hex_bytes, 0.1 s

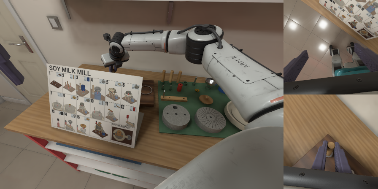R -177 360 604, -33 79 52, 84 0 54, 19. L -299 121 143, 0 100 0, 87 0 50, 128. Base. Head -30 43. Camera 494, 0 68 73, 100 0 0

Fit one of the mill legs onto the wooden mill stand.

7F780080F800800800FF0800800800800800800000800800800800800
